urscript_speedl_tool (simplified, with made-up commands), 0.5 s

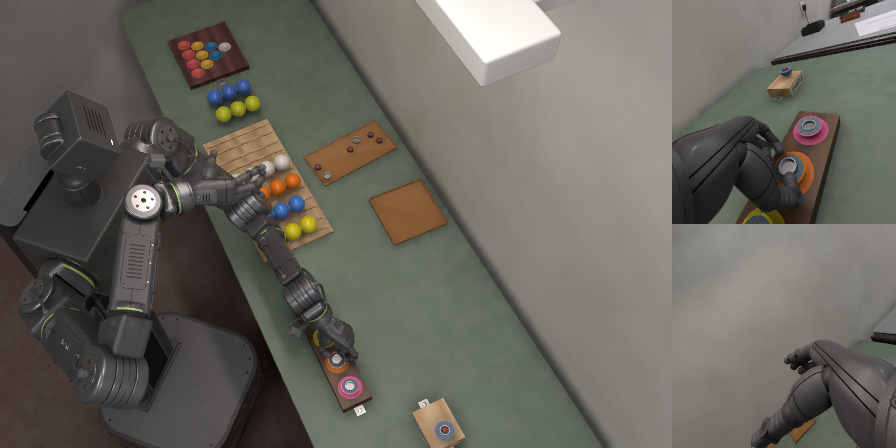R -222 1144 844, 35 28 90, 93 4 -37, 81, tips 13 -10 103, 18 89 104, 3 90 105, -11 90 102, -24 88 86. L -53 1687 669, -9 95 -31, -97 -1 26, 15, tips 15 -20 90, 15 -58 92, 5 -37 57, -8 -34 51, -18 -34 46. Base. Camera 1729, -3 85 52, 100 3 0

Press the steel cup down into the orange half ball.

right: speedl(in_tool([0.000, 0.000, 0.000, 0.00, 0.00, 0.00]), a=5)
right: rq_move(0)
right: set_thumb([0.000, 0.000, 0.000])
right: set_index([0.000, 0.000, 0.000])
right: set_middle([0.000, 0.000, 0.000])
right: set_ring([0.000, 0.000, 0.000])
right: set_little([0.000, 0.000, 0.000])
left: speedl(in_tool([0.000, 0.000, -0.001, 0.00, 0.00, 0.00]), a=5)
left: rq_move(231)
left: set_thumb([0.000, -0.014, 0.002])
left: set_index([0.000, 0.009, 0.000])
left: set_middle([0.000, 0.002, 0.007])
left: set_ring([0.000, 0.000, 0.006])
left: set_little([0.000, 0.002, 0.004])
set_base([0.000, 0.000, 0.000])
